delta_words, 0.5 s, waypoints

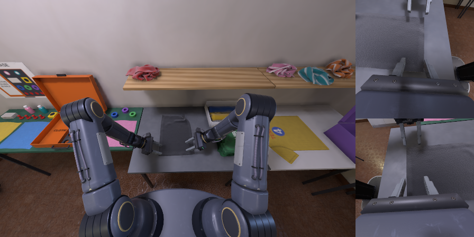R 67 706 390, -74 67 -4, -4 0 100, 49. L -119 732 379, 74 67 4, 5 0 -100, 50. Base. Head 0 48. Camera 774, 0 74 67, 100 0 0

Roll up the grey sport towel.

R right 0 L left 3 down 23 near 1 cw 1 tipright 1 B500500500 E501500
